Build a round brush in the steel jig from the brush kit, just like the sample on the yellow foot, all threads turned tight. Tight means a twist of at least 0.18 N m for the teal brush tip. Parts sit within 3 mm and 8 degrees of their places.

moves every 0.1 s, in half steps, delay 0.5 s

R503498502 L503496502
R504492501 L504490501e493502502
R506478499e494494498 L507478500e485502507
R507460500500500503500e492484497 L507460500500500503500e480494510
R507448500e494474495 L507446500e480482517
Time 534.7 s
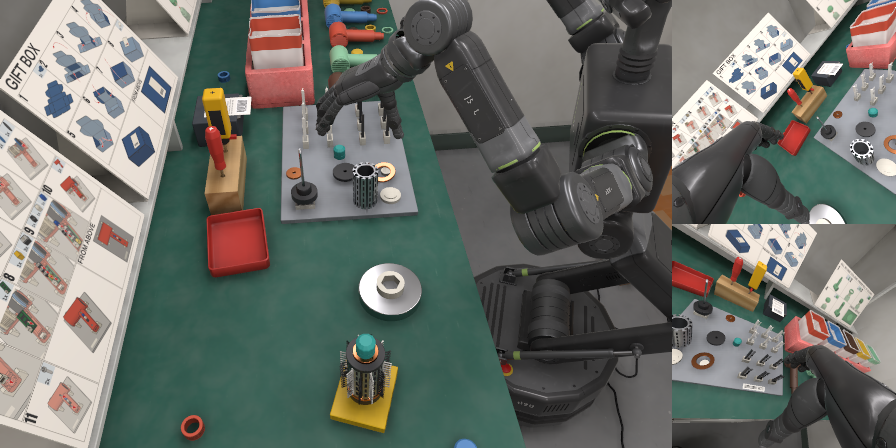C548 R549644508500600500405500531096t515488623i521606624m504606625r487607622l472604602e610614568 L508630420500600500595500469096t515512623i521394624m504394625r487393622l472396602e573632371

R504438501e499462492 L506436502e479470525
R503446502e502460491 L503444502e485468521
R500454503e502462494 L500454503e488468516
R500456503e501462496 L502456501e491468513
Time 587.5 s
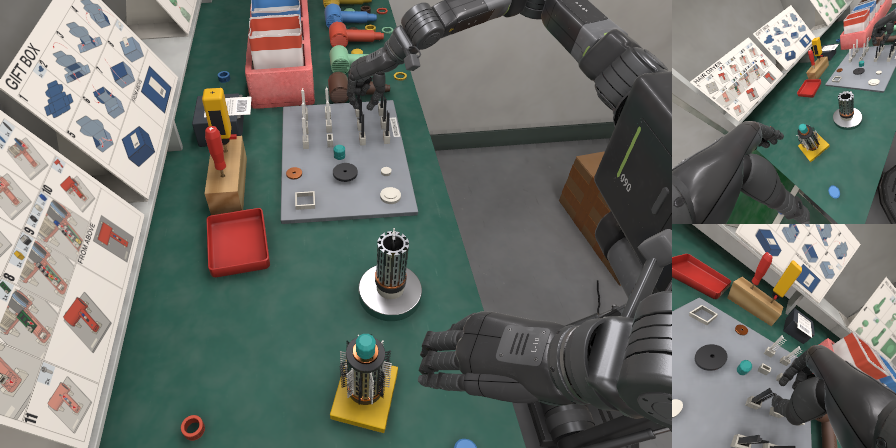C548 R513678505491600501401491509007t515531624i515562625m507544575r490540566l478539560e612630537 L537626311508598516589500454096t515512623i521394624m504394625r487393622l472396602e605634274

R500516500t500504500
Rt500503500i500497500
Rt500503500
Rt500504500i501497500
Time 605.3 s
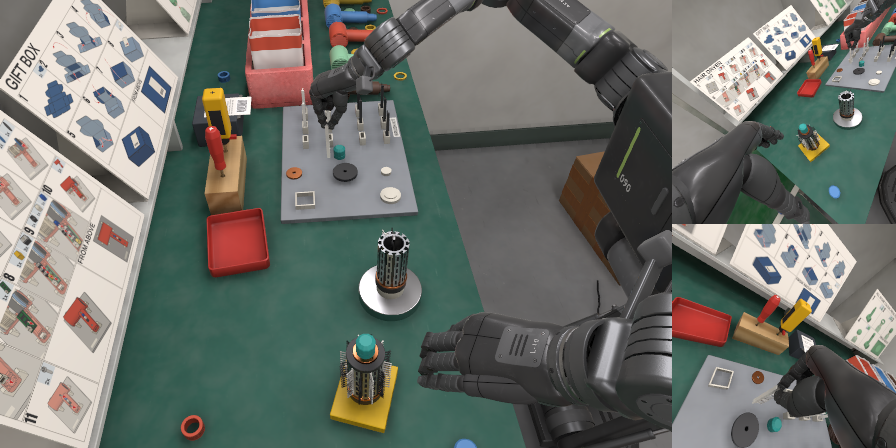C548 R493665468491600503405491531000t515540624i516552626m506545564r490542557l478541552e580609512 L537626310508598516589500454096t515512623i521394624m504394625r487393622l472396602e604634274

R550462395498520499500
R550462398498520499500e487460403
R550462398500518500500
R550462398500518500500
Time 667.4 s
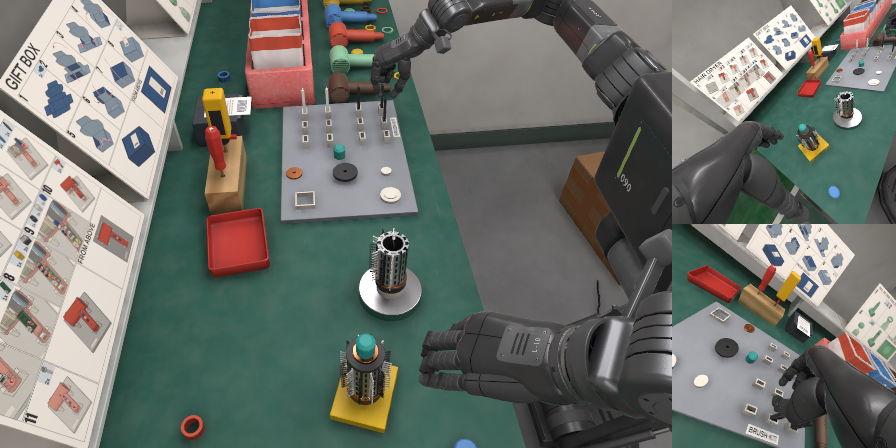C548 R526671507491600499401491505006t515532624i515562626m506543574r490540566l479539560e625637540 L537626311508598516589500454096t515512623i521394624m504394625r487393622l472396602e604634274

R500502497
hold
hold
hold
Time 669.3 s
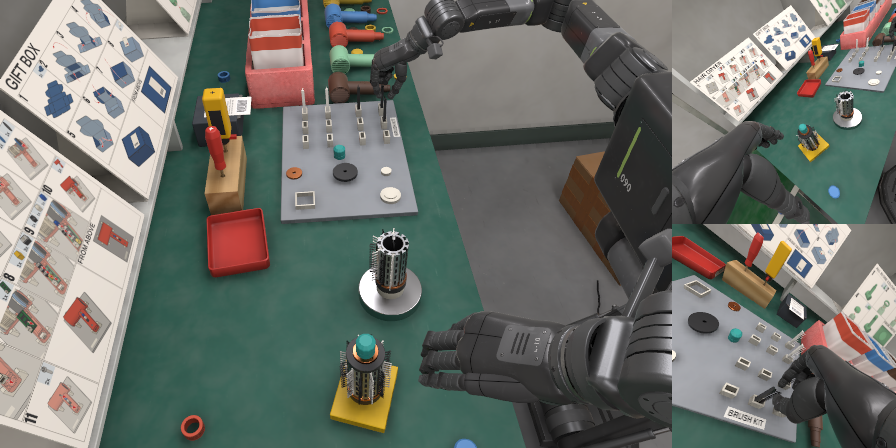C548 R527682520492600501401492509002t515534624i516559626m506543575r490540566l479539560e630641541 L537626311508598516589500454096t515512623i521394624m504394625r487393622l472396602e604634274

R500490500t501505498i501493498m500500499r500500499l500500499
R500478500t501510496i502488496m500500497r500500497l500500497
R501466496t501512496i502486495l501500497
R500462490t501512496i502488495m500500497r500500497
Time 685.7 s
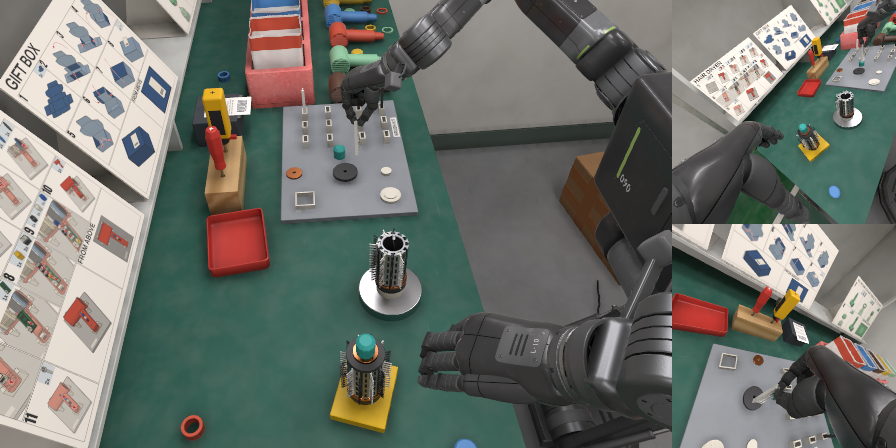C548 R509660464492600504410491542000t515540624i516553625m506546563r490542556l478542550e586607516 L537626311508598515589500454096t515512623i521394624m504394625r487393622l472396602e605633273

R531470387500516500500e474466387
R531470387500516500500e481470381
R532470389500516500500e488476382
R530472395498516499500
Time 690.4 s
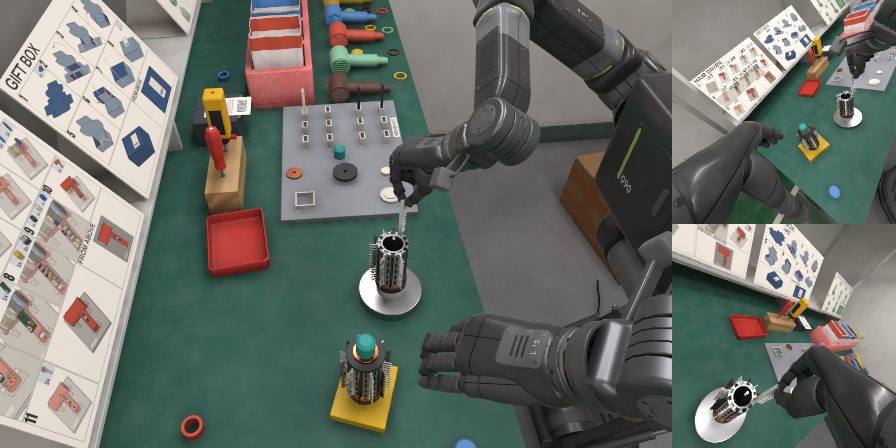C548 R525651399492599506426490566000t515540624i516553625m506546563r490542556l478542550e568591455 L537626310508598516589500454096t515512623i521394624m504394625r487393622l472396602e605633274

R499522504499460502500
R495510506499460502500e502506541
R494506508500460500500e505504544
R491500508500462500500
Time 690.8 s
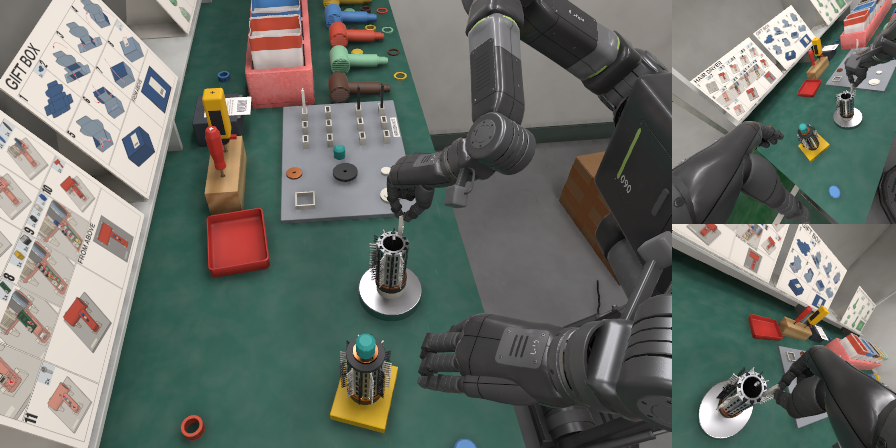C548 R525662400491599504412490547000t515540624i516553625m506546563r490542556l478542550e566595461 L537626310508598516589500454096t515512623i521394624m504394625r487393622l472396602e605633274

R490498507500462500500
R490498507500462500500
R491498506498460499500
R492498504497464500500t500508498i501491497
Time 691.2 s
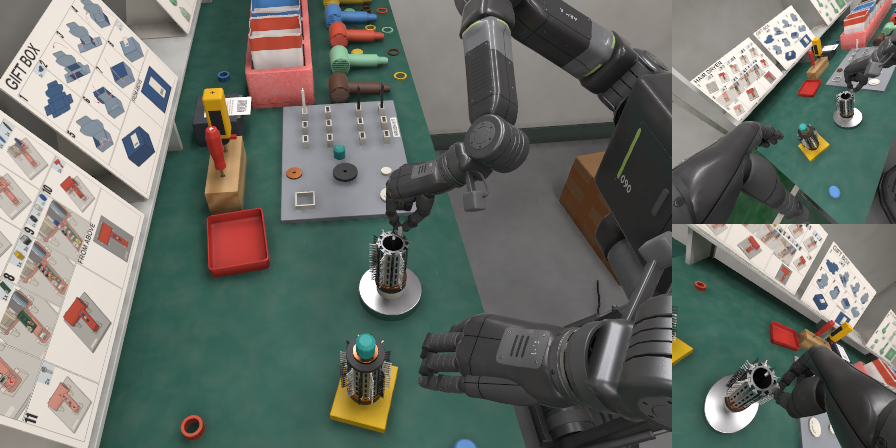C548 R524668400490599501403489521000t516540624i516553625m506546563r490542556l478542550e565598469 L537626310508598516589500454096t515512623i521394624m504394625r487393622l472396602e605633273

R495496504499476502500t500503499i500497499
R499494502t500499500i500501500
R502494501500498500500i500501500
Rt500498500i500502500
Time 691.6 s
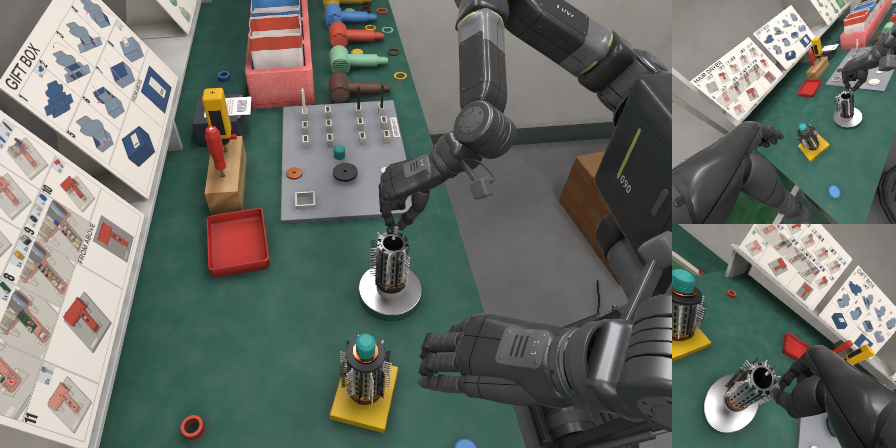C548 R522668401490599499401490492000t516540624i516553625m506546563r490542556l478542550e566600480 L537626310508598516589500454096t515512623i521394624m504394625r487393622l472396602e605633274

Rt500498500i500502500
Rt500495500i499506500m500500502r500499502l500499501
Rt499494500i499506500m500498506r500497503l501497503
Rt499496500m500499504r500499506l500499504
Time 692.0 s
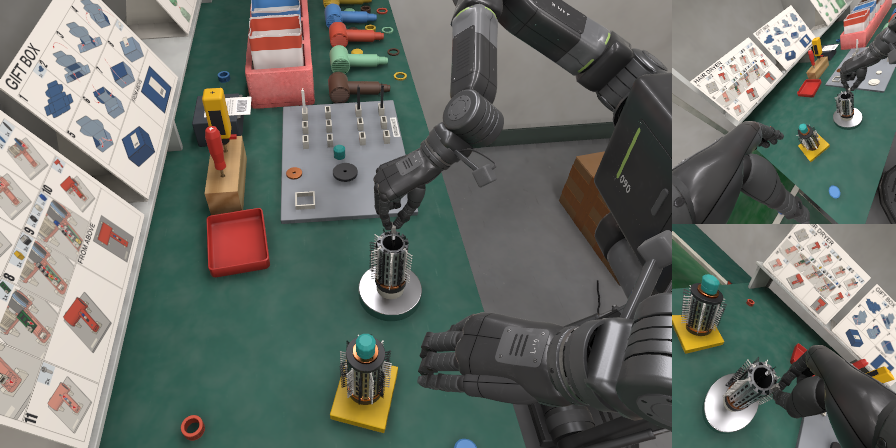C548 R521668401490599497403490478000t516539624i516554625m506545563r490542556l478542550e566602484 L537626310508598516589500454096t515512623i521394624m504394625r487393622l472396602e605633274

Rm500499506r500499504l501498504
R503488502i500501500m500501504r500500503l501499505
R503472502t500499500r500500502
R500464520m500500502r500500502l500500503
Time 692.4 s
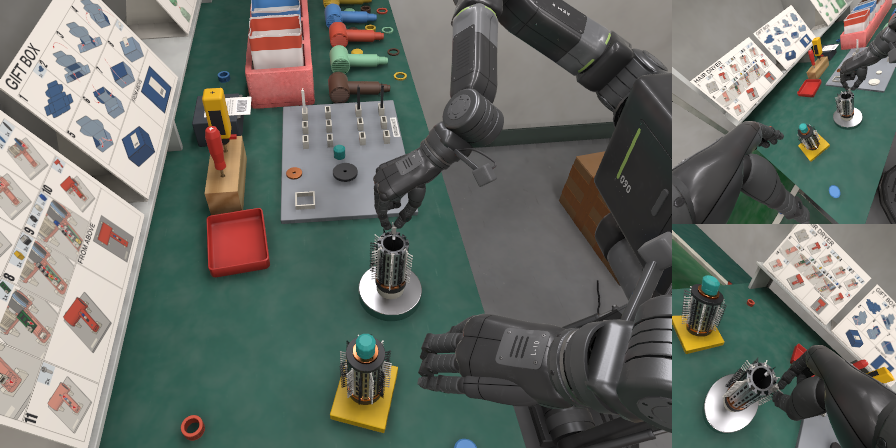C548 R521667401490599497403490478002t516535624i516559625m506545564r490542557l478541551e566602484 L537626310508598516589500454096t515512623i521394624m504394625r487393622l472396602e605633273

R499470549500502500500m500500502r500500502
R497484582500506500500r500500502
R495498605498508499500m500500502r500500502l500500501e538508580
R494506620498508499500
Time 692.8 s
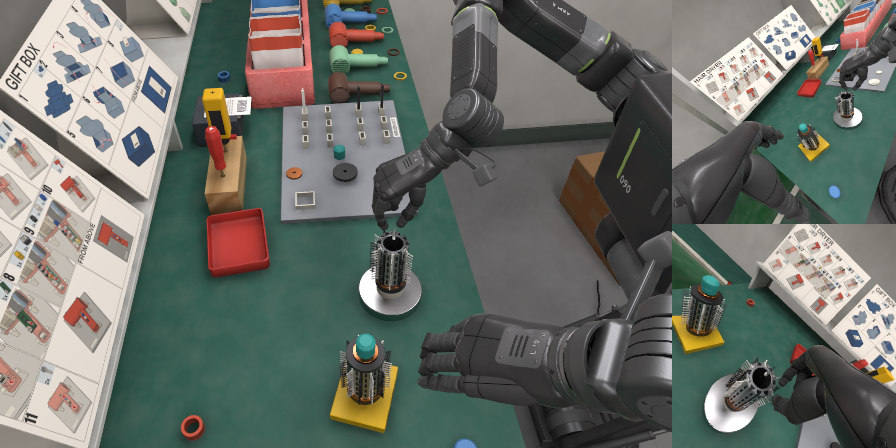C548 R521667401490599497403490478006t515532624i516562625m507544570r490540562l479539556e566601484 L537626310508598516589500454096t515512623i521394624m504394625r487393622l472396602e605633274

R494510622500508500500m500499501
R494510622501508498500
R494508620501508498500
R494508620501508498500e561532575
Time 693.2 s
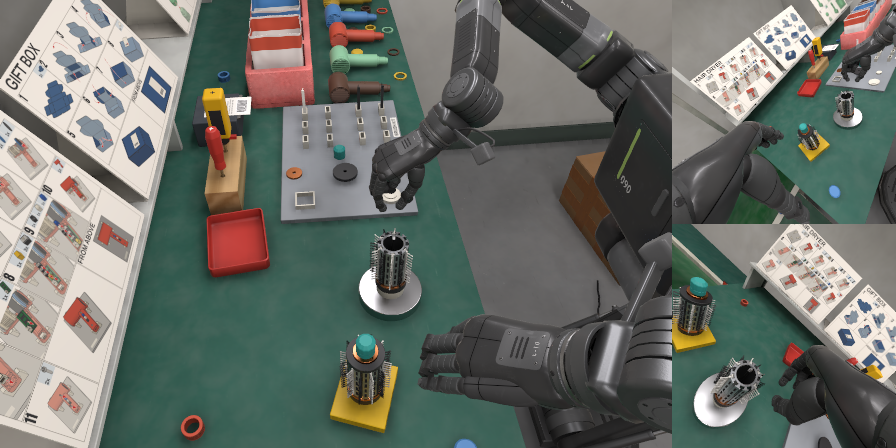C548 R520661409490599497403490480007t515531624i516562625m507544573r490540564l479539559e570600491 L537626310508598516589500454096t515512623i521394624m504394625r487393622l472396602e605633273

R494508620500508500500e563536569
R494508622500508500500e565538563
R493508621500508500500e565542557
R493510621503508500500e562544551
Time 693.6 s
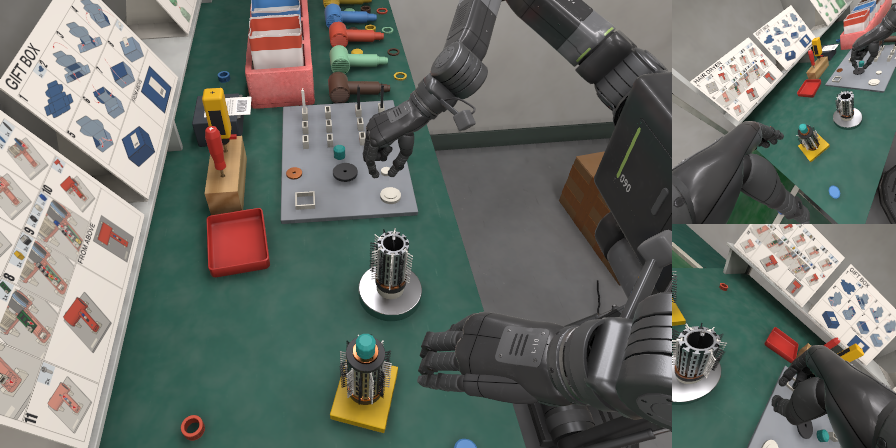C548 R518663432490599497402490485007t515531624i516562625m507544574r490540566l478539560e580605509 L537626311508598516589500454096t515512623i521394624m504394625r487393622l472396602e605633273

R493510621503508500500e561540542
R493510621500508500500
R493508621500508500500
R494508620500508500500
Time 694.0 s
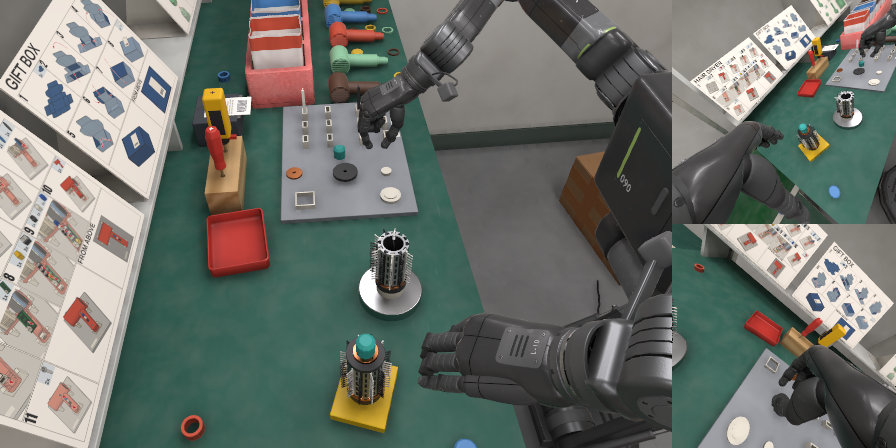C548 R517665456491600498401490490006t515531624i516562625m507544574r490540566l478539560e592613524 L537626310508598516589500454096t515512623i521394624m504394625r487393622l472396602e605633273

R494508620501508498500
R494510620501508498500
R492508618502508501500
R492508618502508501500
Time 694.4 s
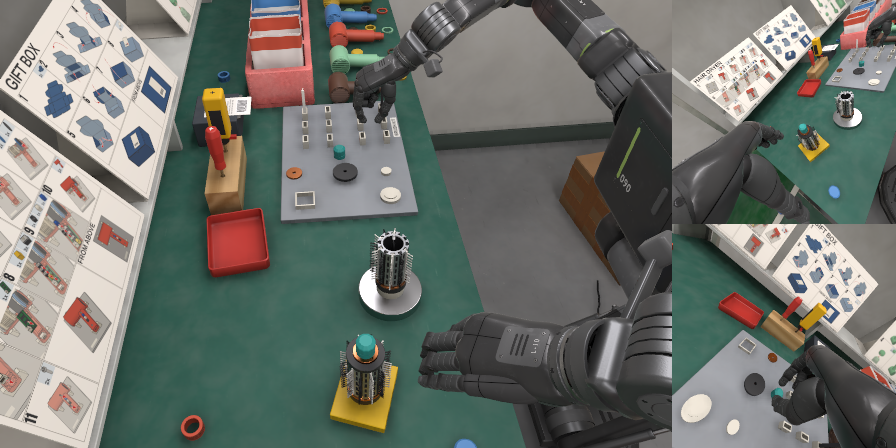C548 R515667480491600499401491496006t515531624i516562625m507544574r490540566l478539560e605621533 L537626310508598516589500454096t515512623i521394624m504394625r487393622l472396602e605633273

R492508618500508500500e519508504
R495514608501508498500
R495520591502508501500
R497528562502506501500
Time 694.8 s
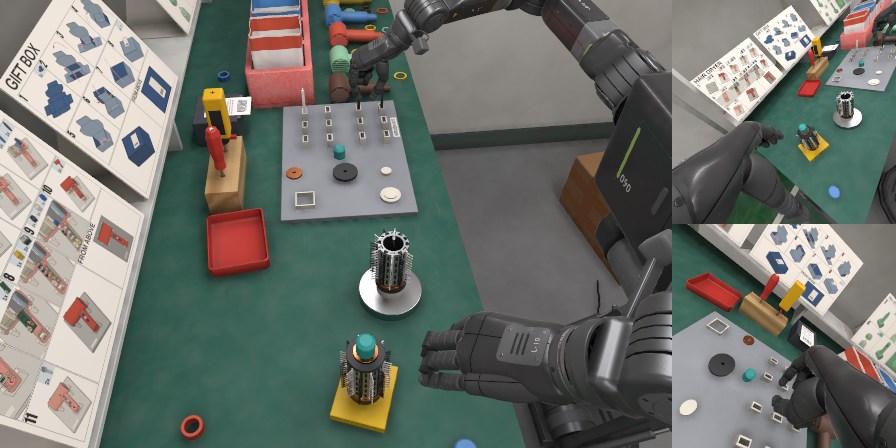C548 R514670503492600499400492501006t515531624i516562625m507544574r490540566l478539560e613629537 L537626311508598516589500454096t515512623i521394624m504394625r487393622l472396602e605633273

R497532530500504500500
R500526507
R501516498
hold
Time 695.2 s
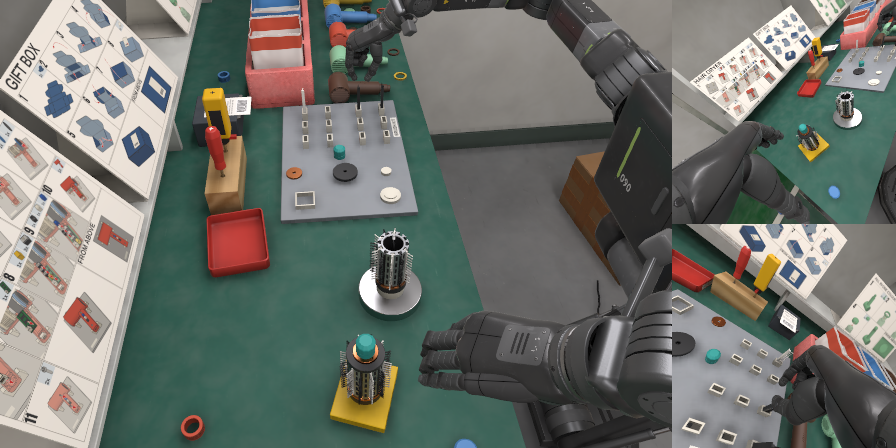C548 R512672526491600499401492506006t515531624i516562625m507544574r490540566l478539560e617631538 L537626311508598516589500454096t515512623i521394624m504394625r487393622l472396602e605633273

hold
hold
hold
hold
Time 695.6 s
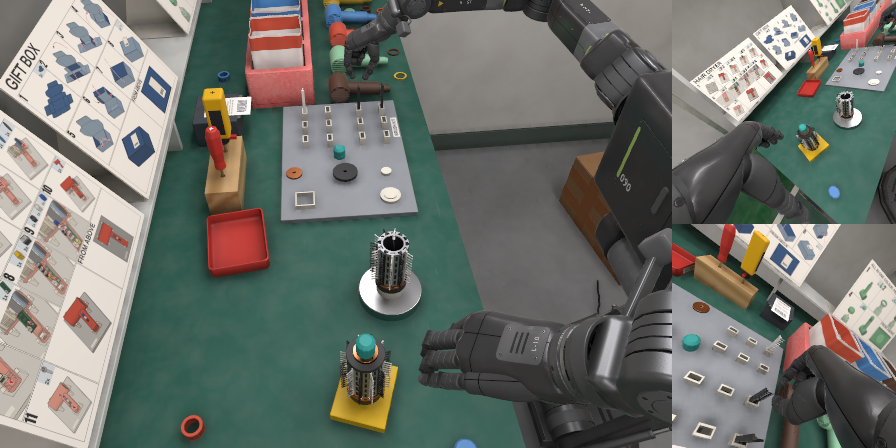C548 R511678535492600500401492509006t515531624i516562625m507544574r490540566l478539560e617633539 L537626311508598515589500454096t515512623i521394624m504394625r487393622l472396602e605633273

R498496496
hold
hold
R501498498
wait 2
R501510496502500501500
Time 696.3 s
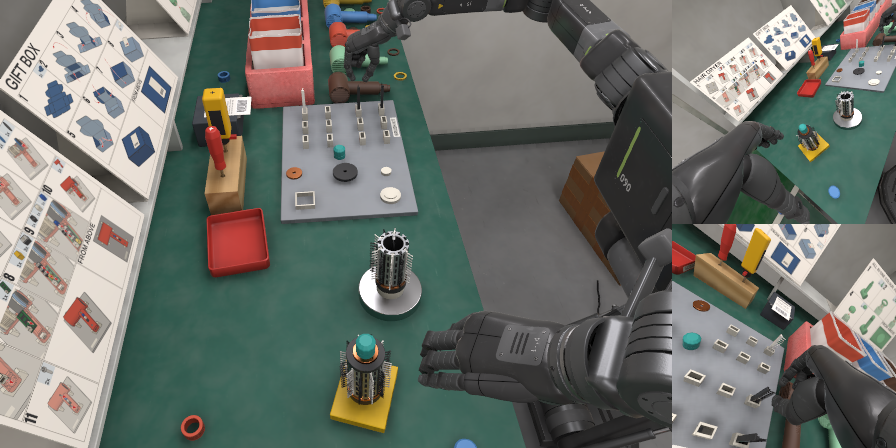C548 R511679535492600500401492509006t515531624i516562625m507544574r490540566l478539560e617633539 L537626311508598515589500454096t515512623i521394624m504394625r487393622l472396602e605633273

R502520494t500502500i500498500
R502528494t500504500i500496500
R501524498i500495500
R501516498t500503500i501495500
Rt500503500i501495500
Rt500503500i501495500
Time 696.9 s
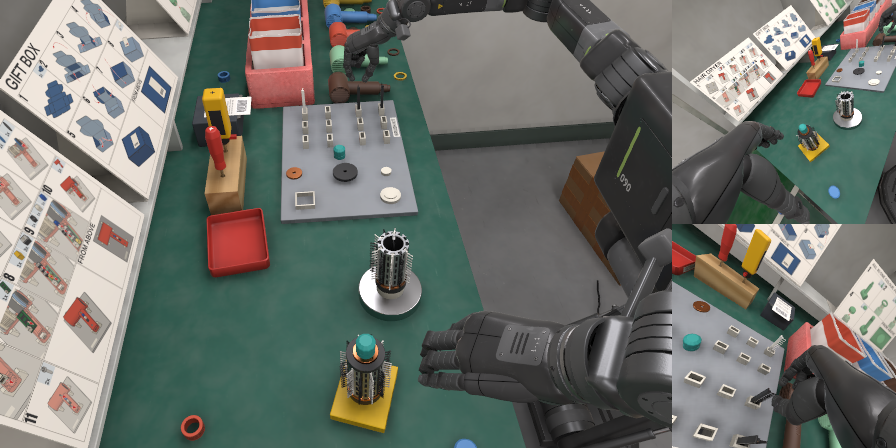C548 R511679534491600500401491509006t515531624i516562625m507544574r490540566l478539560e617633539 L537626311508598515589500454096t515512623i521394624m504394625r487393622l472396602e605633273

Rt499503501i500495500
Rt499503500
R500490500t500502499i500497499
R500478500t501507497i501492497m500500498r500500499l501500498
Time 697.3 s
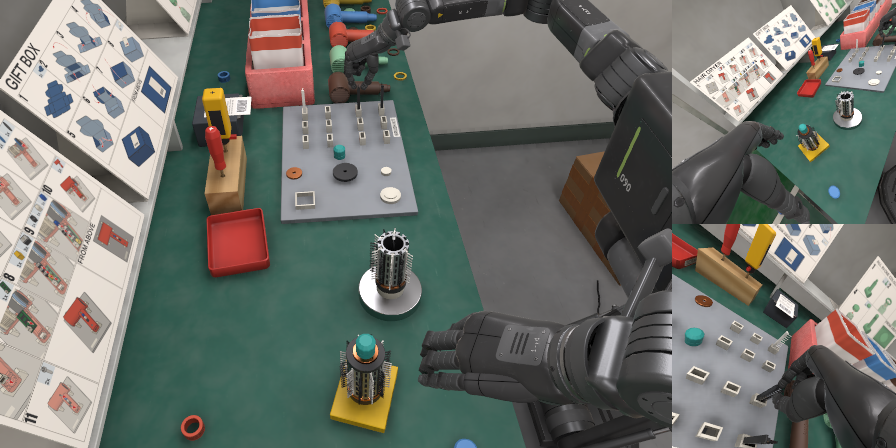C548 R511684534491600501401491509000t515535624i516557626m507544574r490540566l478539560e617634539 L537626311508598515589500454096t515512623i521394624m504394625r487393622l472396602e605633273

R501466496t502511496i502488495m500500497r500500497
R501460488500502500500t501512496i502488495m500500497l501500497
R504464468500506500500t501513495i502488495m500500497r500500497
R506468438500510500500m500500497r500500497l501500497
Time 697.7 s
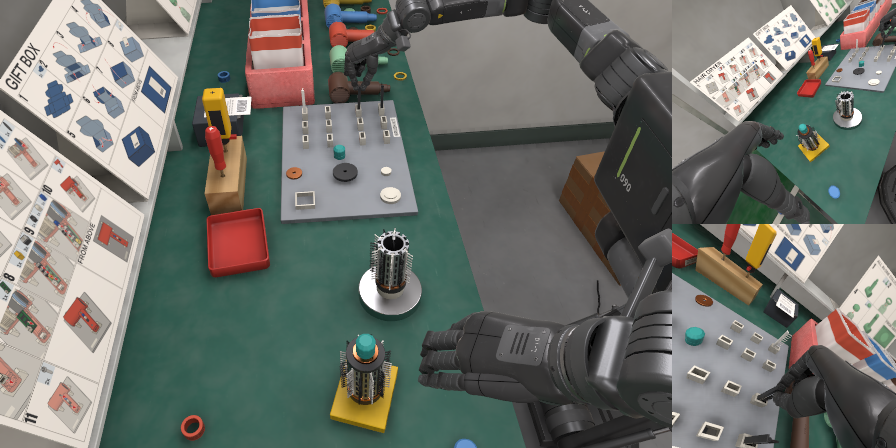C548 R511684533491600501401491509000t515538625i516553626m507544574r490540566l478539560e617634539 L537626311508598516589500454096t515512623i521394624m504394625r487393622l472396602e605633273

R510470408501512498500m500500497r500500497
R511470391501514498500t502512496m500500497r500500497l500500498
R512470382500516500500m500500497r500500497l500500498
R513470381500518500500
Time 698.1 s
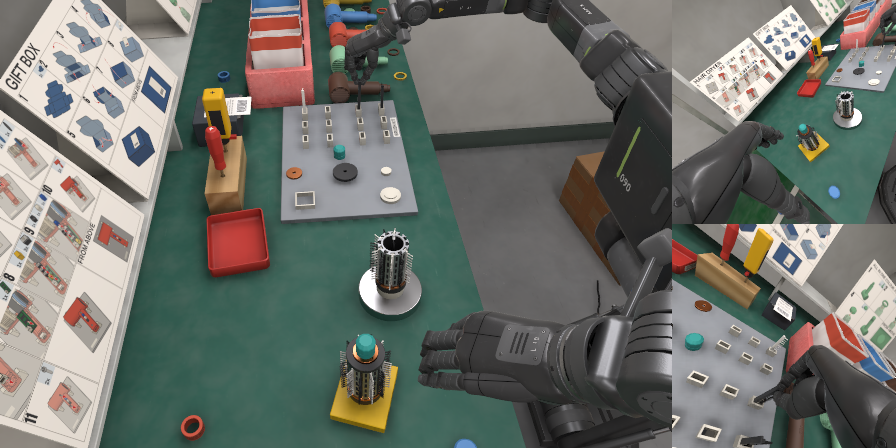C548 R511679533491600501401491509000t515538624i517551625m507544571r490540563l479539557e617633539 L537626311508598515589500454096t515512623i521394624m504394625r487393622l472396602e605633273

R513470381500518500500m500500497r500501498l500501498
R512470382500518500500
R512472382498516499500e434444461
R512472382498516499500m500501499r499501499l500501499
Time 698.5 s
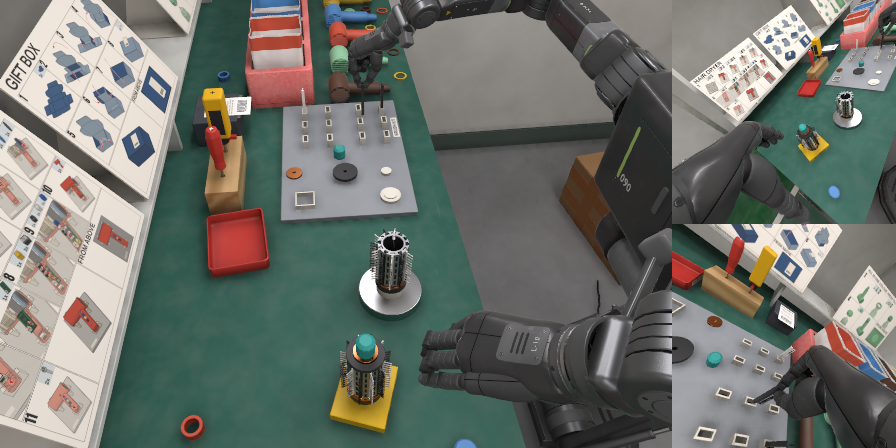C548 R513673517491600502402491517000t515539624i517551625m507544568r490540560l479539554e615631538 L537626311508598515589500454096t515512623i521394624m504394625r487393622l472396602e605633273

R512470382500516500500
R513470381500518500500
R514470383500518500500r500502499l500501499
R515470382498516499500e428438409
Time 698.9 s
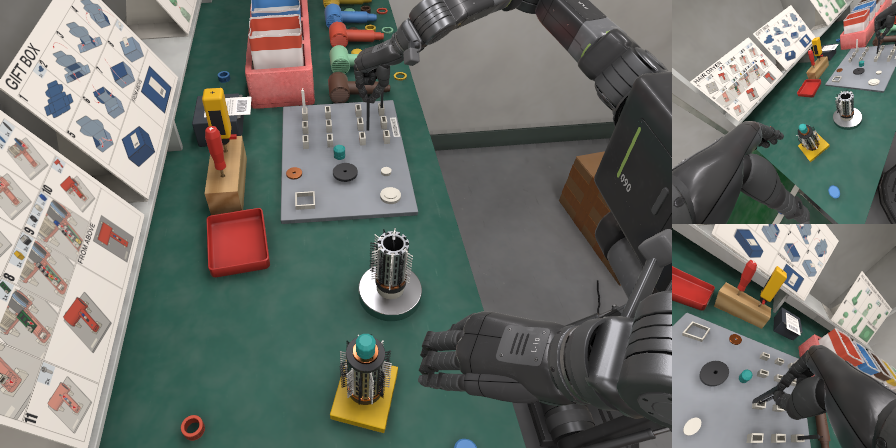C548 R515667494491600503405491529000t515539624i517551625m507544564r491540557l479540552e606624534 L537626311508598515589500454096t515512623i521394624m504394625r487393622l472396602e605633273

R512470382498516499500
R512468382500516500500
R514470383500518500500
R514470383500518500500
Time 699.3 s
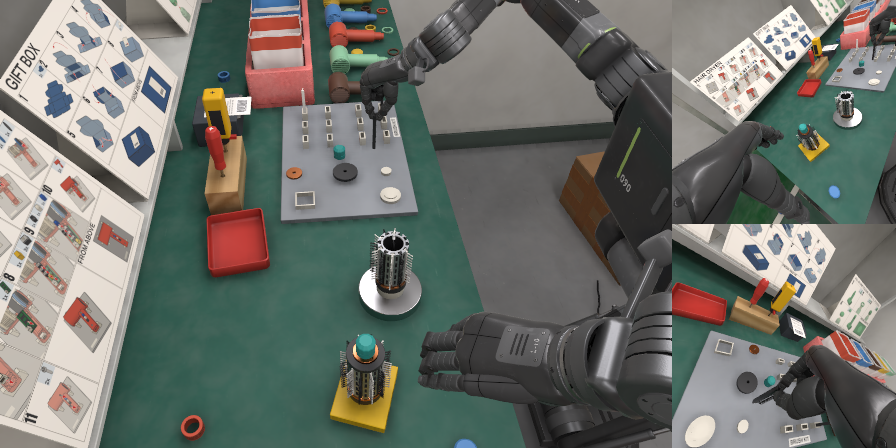C548 R518662471492600504409491540000t515539624i517551625m507545563r490541557l478541551e591613523 L537626311508598515589500454096t515512623i521394624m504394625r487393622l472396602e605633273

R515470385498516499500
R515470385498516499500e470468379
R514472386498516499500e488460375
R512472392500516500500e500460371
